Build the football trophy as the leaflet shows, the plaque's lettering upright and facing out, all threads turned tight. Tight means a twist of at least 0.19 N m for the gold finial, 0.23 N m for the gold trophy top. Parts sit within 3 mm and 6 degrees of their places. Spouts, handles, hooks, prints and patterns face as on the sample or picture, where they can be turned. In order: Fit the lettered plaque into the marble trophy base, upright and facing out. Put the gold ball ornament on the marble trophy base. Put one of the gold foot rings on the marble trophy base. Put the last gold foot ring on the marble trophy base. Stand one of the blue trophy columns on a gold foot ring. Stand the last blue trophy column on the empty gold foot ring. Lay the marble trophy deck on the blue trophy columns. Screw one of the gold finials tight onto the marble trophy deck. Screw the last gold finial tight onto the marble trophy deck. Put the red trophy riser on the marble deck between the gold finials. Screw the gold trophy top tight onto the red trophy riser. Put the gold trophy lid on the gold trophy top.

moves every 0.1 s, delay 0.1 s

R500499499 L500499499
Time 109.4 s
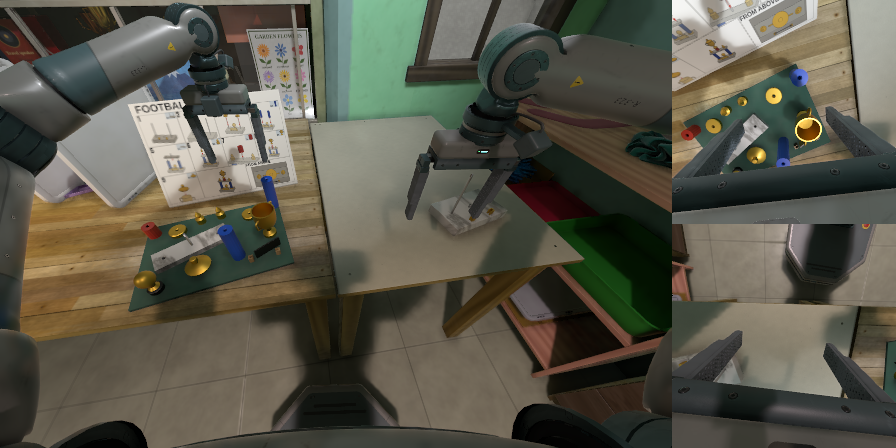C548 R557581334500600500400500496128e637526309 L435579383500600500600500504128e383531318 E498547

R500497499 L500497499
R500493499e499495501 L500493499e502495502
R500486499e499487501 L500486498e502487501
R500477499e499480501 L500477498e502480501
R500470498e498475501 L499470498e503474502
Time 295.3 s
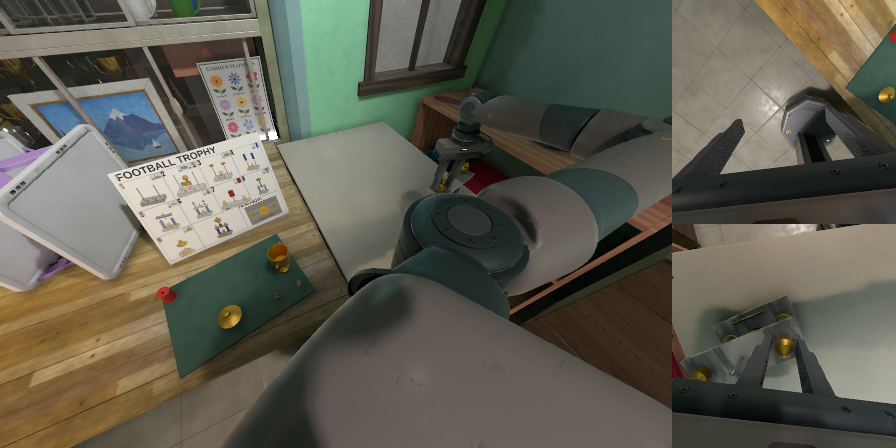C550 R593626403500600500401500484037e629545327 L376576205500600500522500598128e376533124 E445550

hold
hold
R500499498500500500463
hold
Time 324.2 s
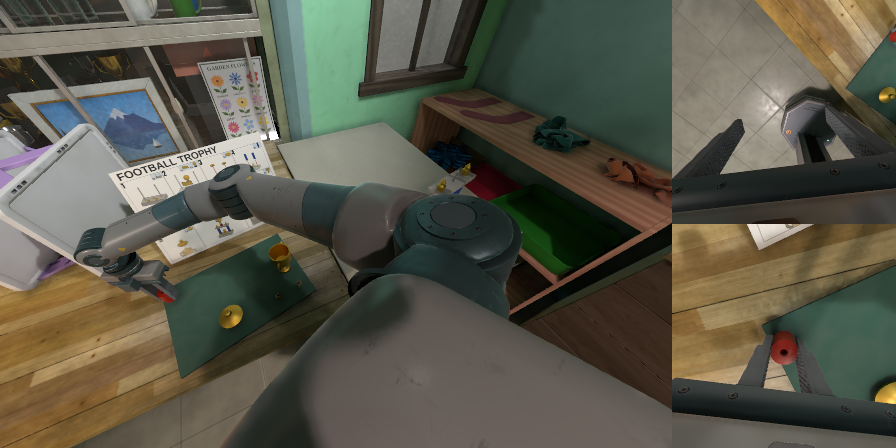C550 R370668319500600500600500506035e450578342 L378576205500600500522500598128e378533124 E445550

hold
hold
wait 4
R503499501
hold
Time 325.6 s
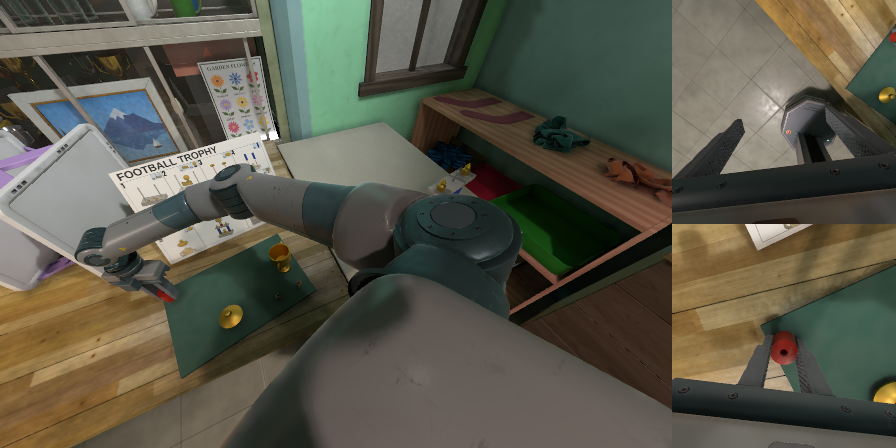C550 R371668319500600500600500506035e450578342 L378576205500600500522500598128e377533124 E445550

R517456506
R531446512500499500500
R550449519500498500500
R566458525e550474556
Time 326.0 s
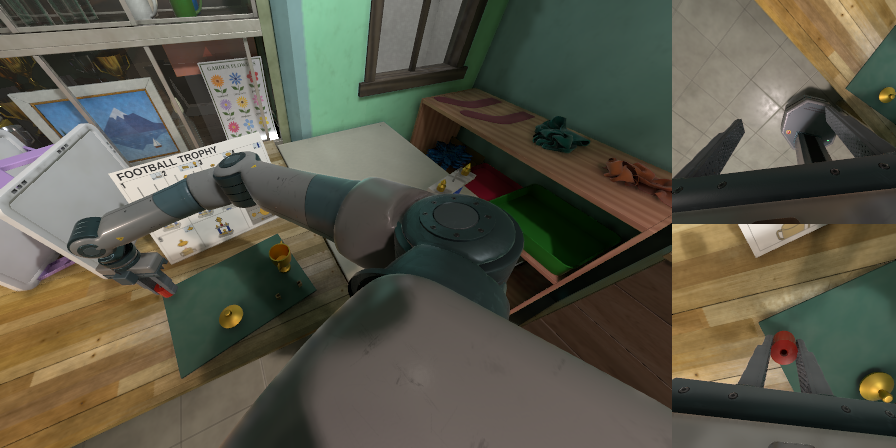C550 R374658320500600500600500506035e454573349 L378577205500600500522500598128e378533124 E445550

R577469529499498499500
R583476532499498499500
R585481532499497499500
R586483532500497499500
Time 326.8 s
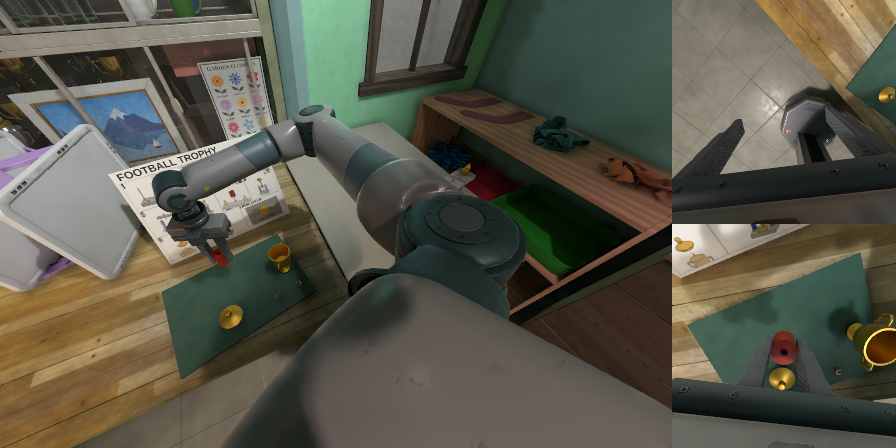C550 R419641339499600500599501512035e494562381 L377577205500600500521500598128e377533123 E445550

R587484532
R586484532500497499500
R586483532
R586483532499497499500
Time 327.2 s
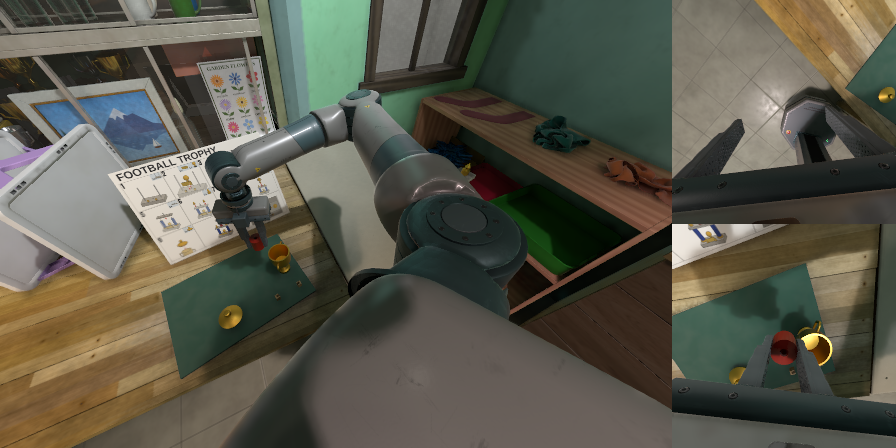C550 R445636349499600500599501514035e520557388 L377576205500600500521500598128e377533123 E445550

R585483532
R585484531500497499500
R585484531500497499500
R584484531
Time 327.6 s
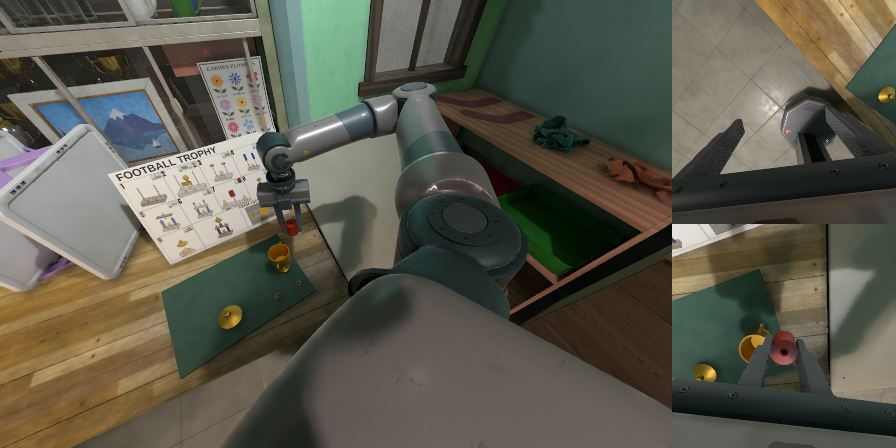C550 R470631359499600500599501517035e551553387 L377576205500600500522500598128e377533123 E445550

R584483531500497499500
R584483531
R584483531500497499500
R584483531e578491449 Le499500501
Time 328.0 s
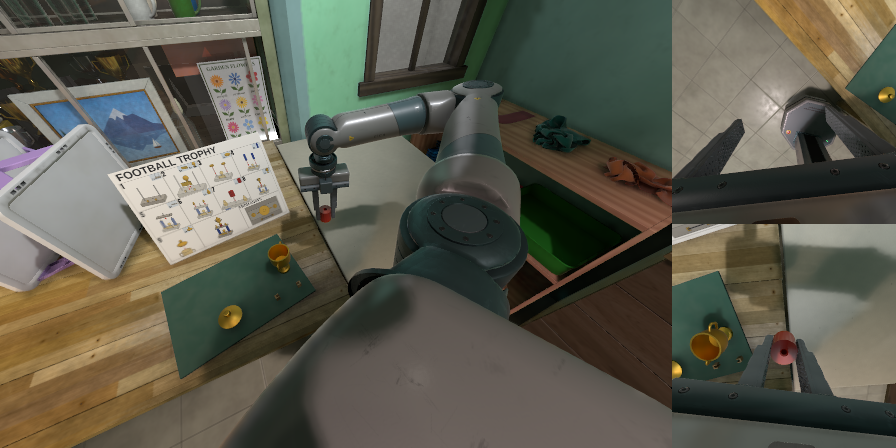C550 R496626369500600500598501520035e580549378 L377576205500600500522500598128e377533123 E445550

R584483531500497499500e572494446
R584484531e566496444
R584484531500497500500e558498444
R584484531
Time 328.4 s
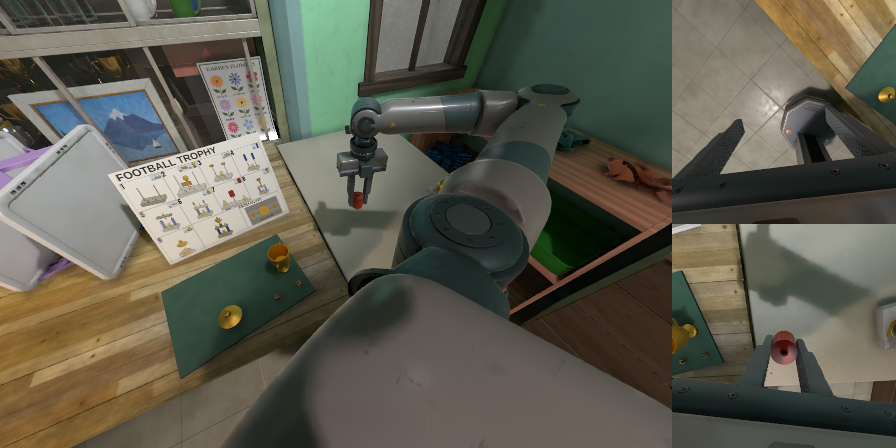C550 R521621380500600499597500523035e604546362 L377576205500600500522500598128e376533123 E445550

R584483531501497500500
R584483531501497499500e536498453
R583483531e529498458
R583483530501497499500e522499465
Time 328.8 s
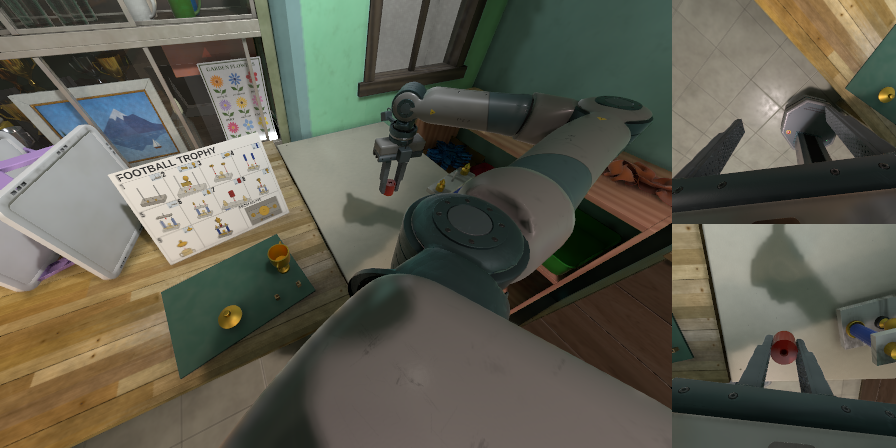C550 R543617389499600499597501525035e619546345 L377576205500600500522500598128e376533123 E445550

R584483531e519497468
R584483531501497499500e515498474
R584483531e510496481
R583483531500497499500e507498487
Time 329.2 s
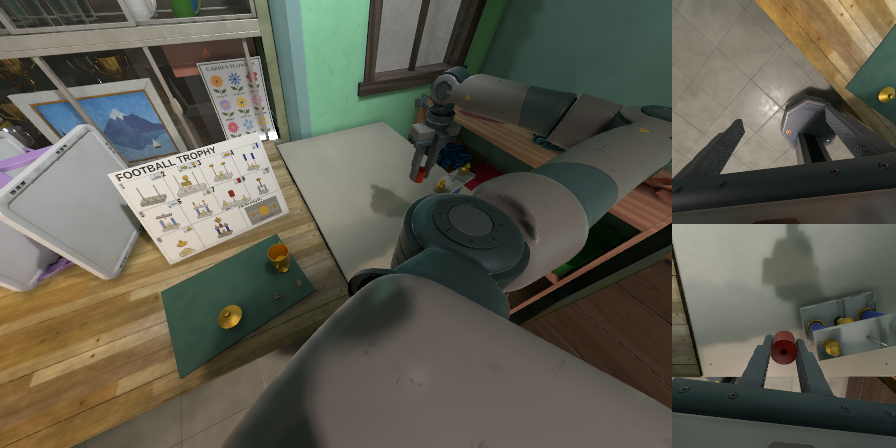C550 R572612400500600499596501528035e625545334 L377576205500600500522500598128e376533124 E445550

R582487530
R576491528500497499500
R562502522501498499500
R544510516
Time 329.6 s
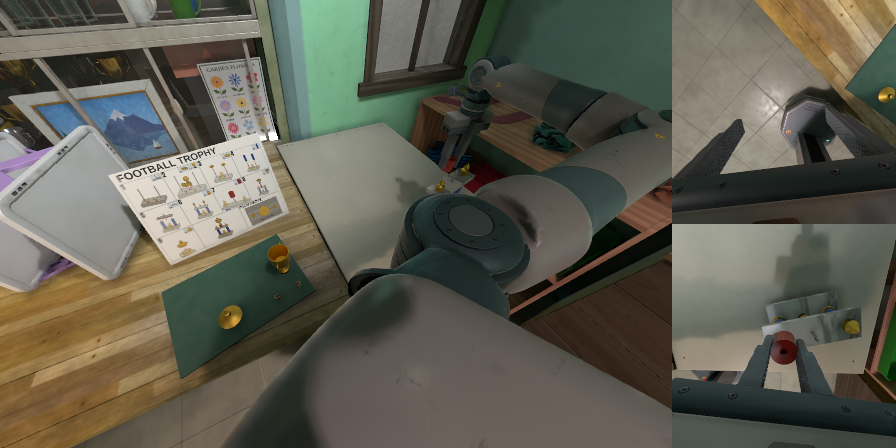C550 R596608410499600499595501530035e627545331 L376577205500600500521500598128e376533124 E445550

R525511509
R512507504
hold
hold
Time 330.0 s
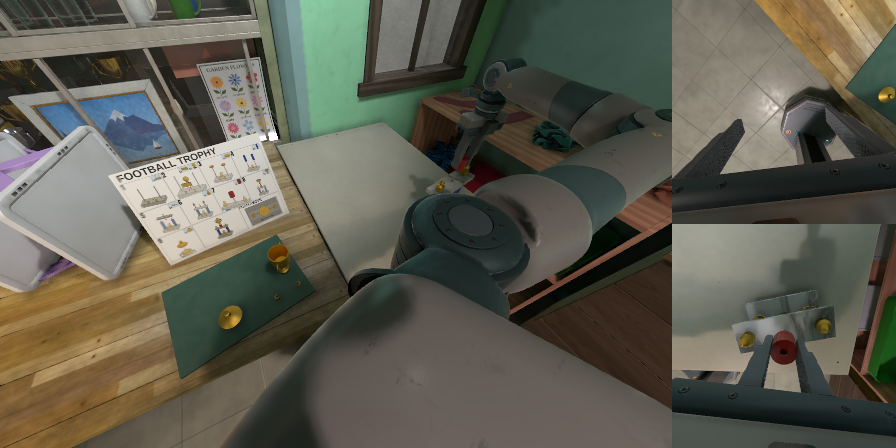C550 R607611414500600500595500532035e627545332 L376577205500600500521500598128e376533123 E445550

hold
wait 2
R499499499
R498498498
hold
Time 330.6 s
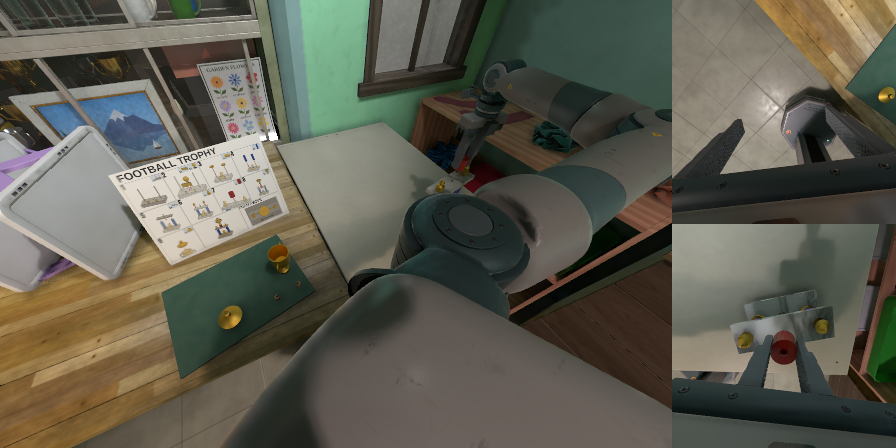C550 R608612415500600500595500532035e627545332 L376577205500600500522500598128e376533124 E445550

hold
hold
hold
R501504498e500506501
R501508498
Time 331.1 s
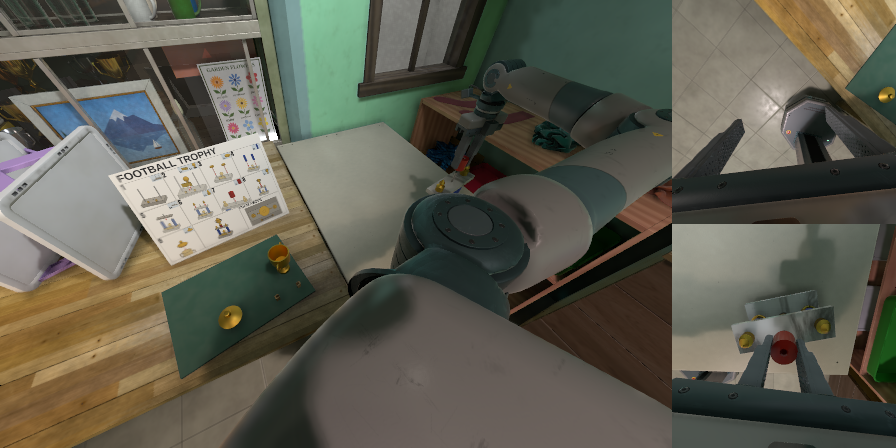C550 R607611414500600500595500532035e627545332 L376577205500600500522500598128e376533124 E445550

R501510498
R501510498
hold
hold
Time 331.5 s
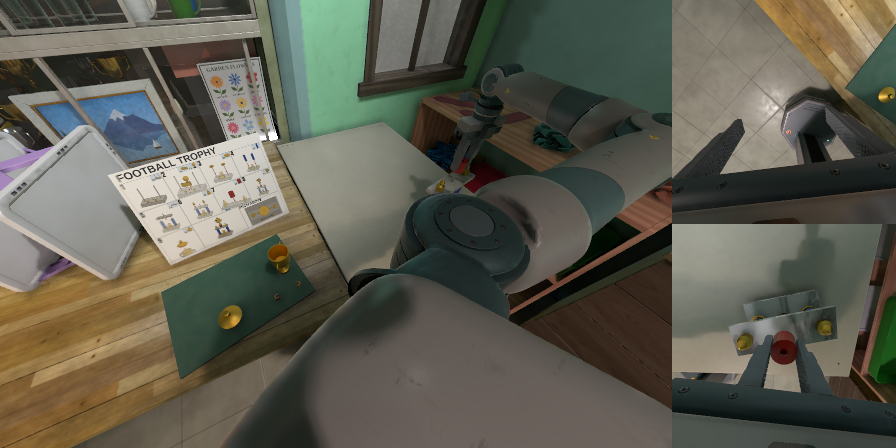C550 R607614414500600500595500532035e627546332 L376577205500600500522500598128e376533124 E445550

hold
hold
R500507498
R500515498
R501524499
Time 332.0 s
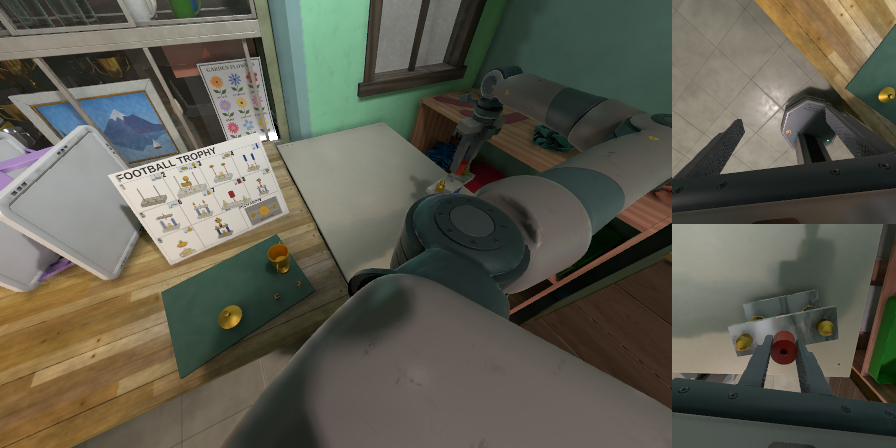C550 R607615414500600500595500532035e627546331 L376577205500600500522500598128e376533124 E445550

R501528498
R501526499
R500520499500500500512e499507502
Re499507501
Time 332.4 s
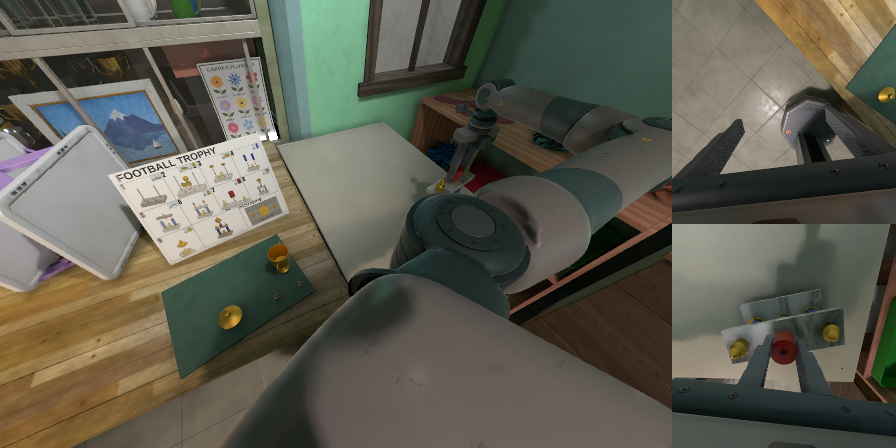C550 R608623414500600500595500532035e627548332 L376577205500600500522500598128e376533124 E445550

R500505498
hold
hold
hold
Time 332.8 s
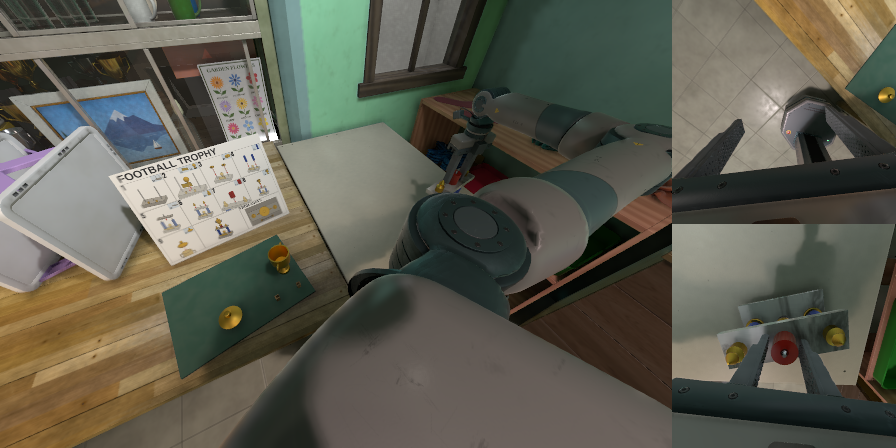C550 R607627414500600500595500532047e627550332 L376577205500600500521500598128e376533123 E445550

hold
R501487499
R500474499
R499455498500499500500e502488497
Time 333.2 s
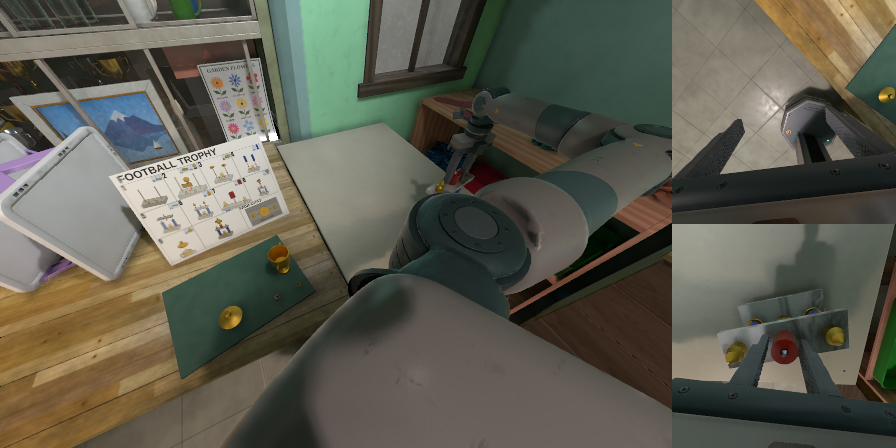C550 R607626414500600500595500532047e627551332 L376578205500600500521500598128e376533123 E445550

R494441495500497500538e502486498
R479439489500491500500
R461446481500485500500
R444468474500478500500e501494498
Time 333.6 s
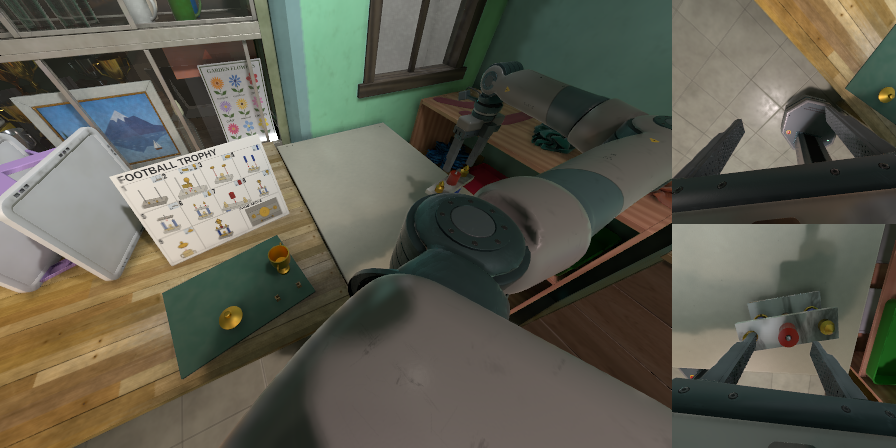C550 R604610413500600500593500536085e627547331 L376578205500600500522500598128e376534123 E445550

R433489469500474500500e500500500
R428506466499471500500e498503504
R425514465499470501500e497504507
R424518464499470501500e493505514
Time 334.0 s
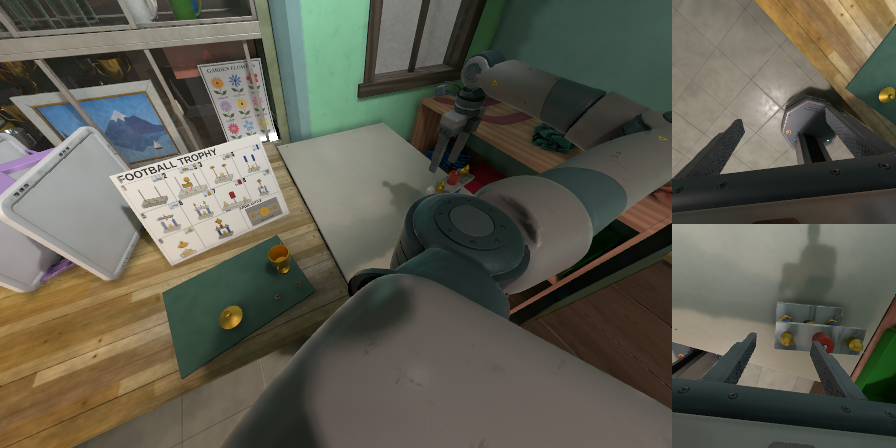C550 R585606404501600500580499560085e627545331 L376578205500600500522500598128e376533124 E445550

R424520464499470501500e490504519
R423520464499470501500e486505526
R423520464499470501500
R423520465499469501500
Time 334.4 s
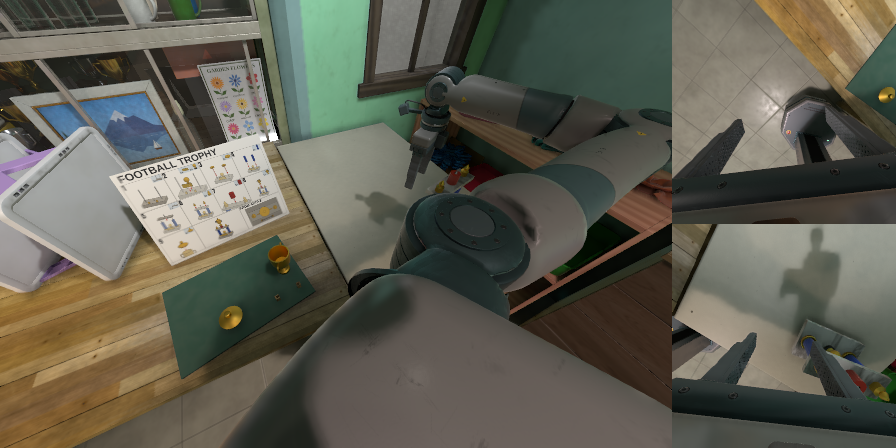C550 R562612394501600500558499582085e625546336 L376578205500600500522500598128e376533123 E445550

R423520464499469501500
R424520464499469501500e467502546
R424520464500470501500e461503550
R424519465500470501500e453504552
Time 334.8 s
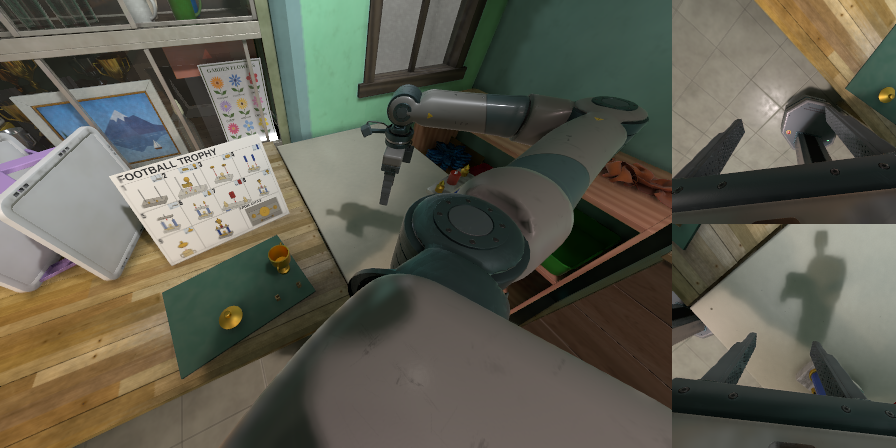C550 R538618383501600500528500596085e617546348 L377578205500600500522500598128e376533123 E445550

R424519465500470501500
R424519465499470501500
R425519464499470501500
R425519464499470501500
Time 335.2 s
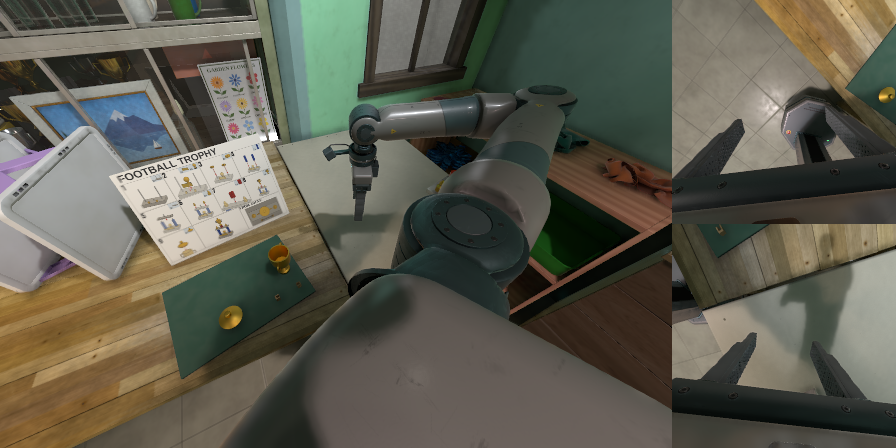C550 R515624373501600501496500600085e601547364 L377578205500600500522500598128e376533123 E445550

R425519464499470501500
R425519465500470501500e411509544
R424519464500470501500
R424519465500470501500
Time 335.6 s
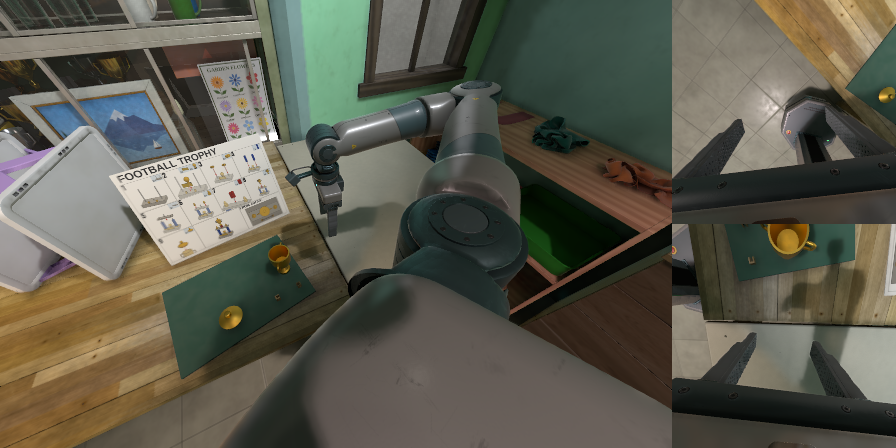C550 R495630363501600500469500595085e576550380 L377578205500600500522500598128e376533123 E445550

R425519465500471501500
R428520467499472501500
R434520469499474501500e413515508
R447520475500478501500e429512503
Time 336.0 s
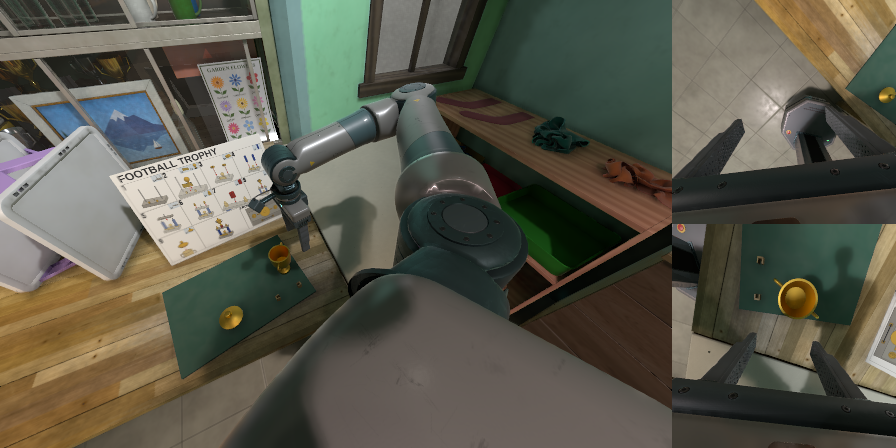C550 R469637351501600500438500578085e547554388 L377578205500600500522500598128e377533123 E445550

R462519481500484501500
R478513488
R490508494
R497503498500498501500
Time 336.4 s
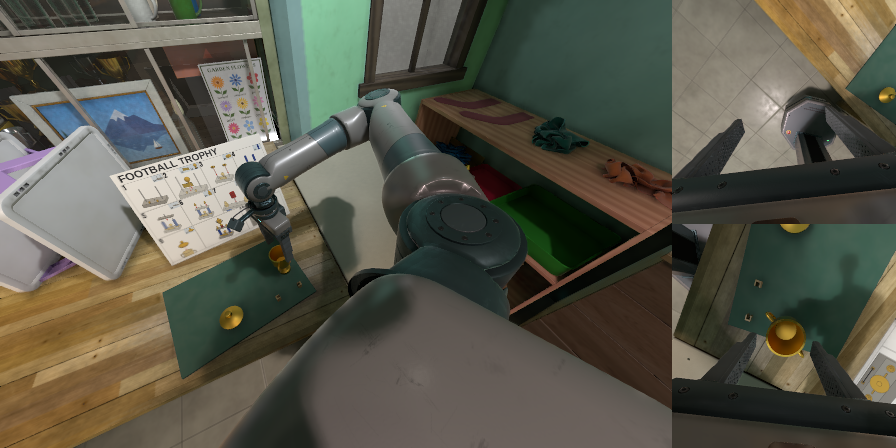C550 R457642346501600500426501567085e529557389 L377578205500600500522500598128e377533123 E445550

hold
hold
hold
hold
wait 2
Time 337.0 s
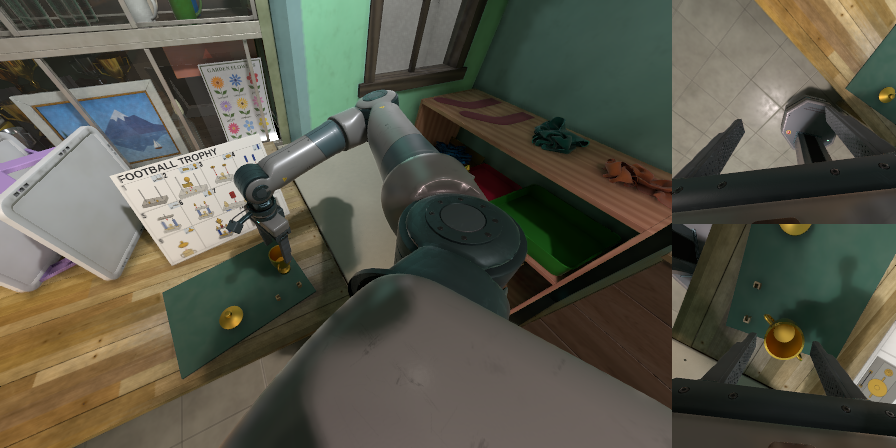C550 R456643345500600500425500566085e528558388 L377578205500600500522500598128e377533123 E445550

R502499500
hold
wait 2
R501507500
R501515500
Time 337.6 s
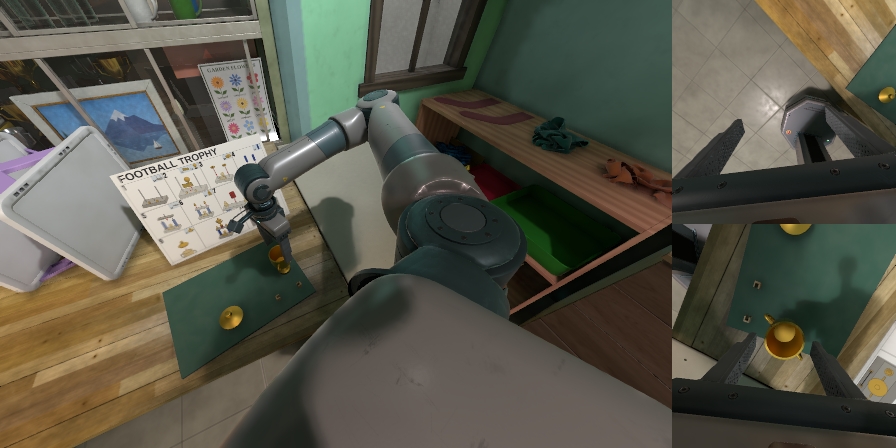C550 R457643345500600500425500566085e528558388 L377578205500600500522500598128e377533123 E445550

R501523500
R501527500
R500524500
R501520500
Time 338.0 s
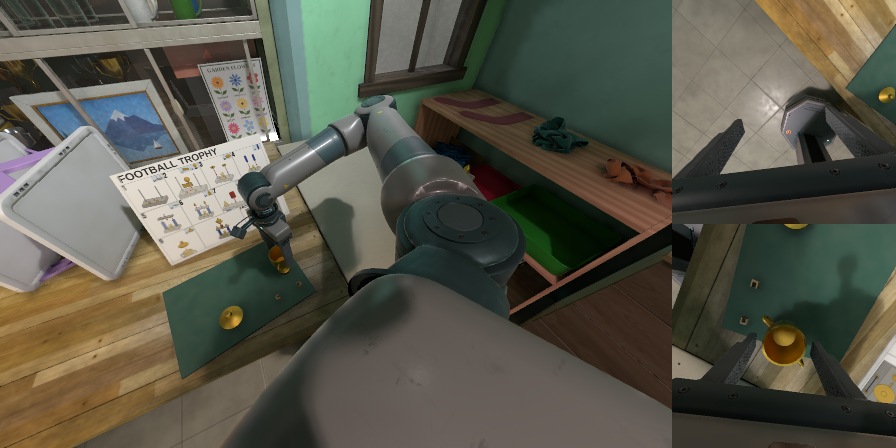C550 R456649346500600500425500566085e527561388 L377578205500600500522500598128e377533123 E445550

R501512500
hold
hold
R501500500500500500460
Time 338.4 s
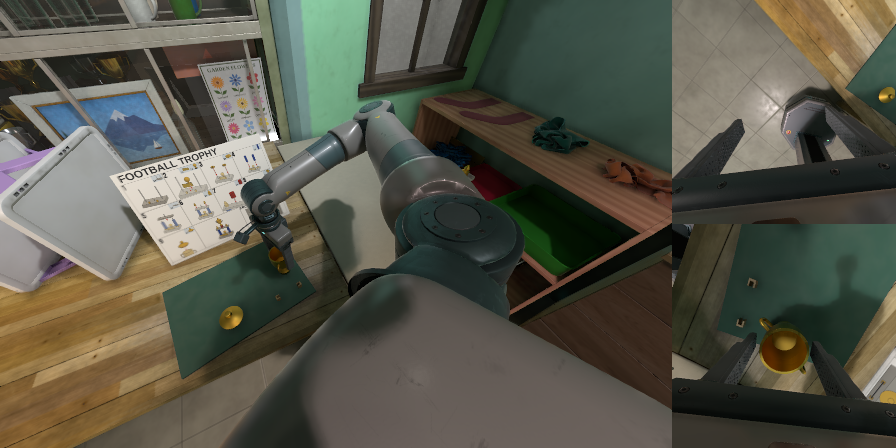C550 R457654346500600500425500566085e527564388 L377578205500600500522500598128e377533123 E445550

R501499500500500500460
R501499500500500500460
R500499500500500500490
R500499499500500500490
R501499499500500500490
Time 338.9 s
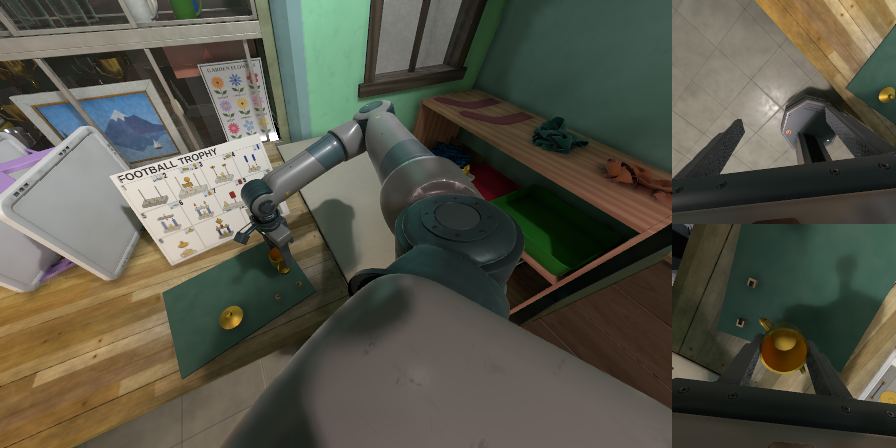C550 R457654346500600500425500566063e527564388 L377578205500600500522500598128e377533123 E445550

R501499499
hold
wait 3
R506489502
R514478506500499500500
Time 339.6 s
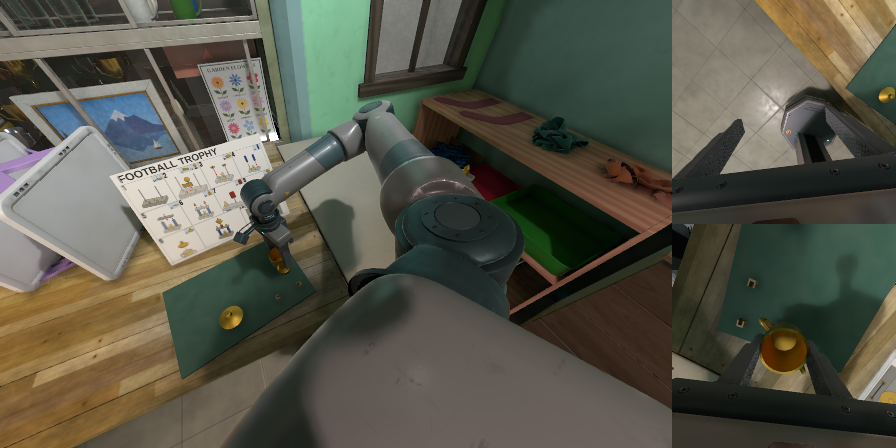C550 R456654346500600500425500566063e527564388 L377578205500600500522500598128e377533123 E445550

R530467513500496500500
R548462520500494500500
R562461526500492500500
R572463530500490500500
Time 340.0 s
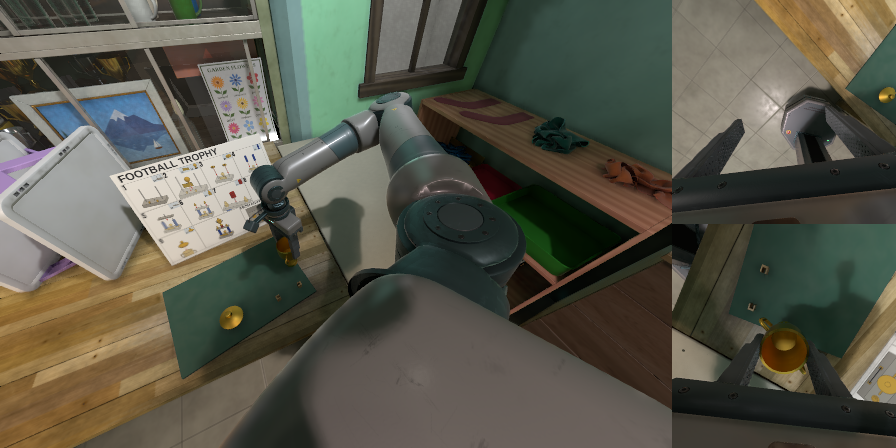C550 R466645350500600500422500563063e536559388 L377578205500600500522500598128e377533123 E445550

R576465532500490500500
R577466533500489499500
R577466533500490499500
R577467532500489499500
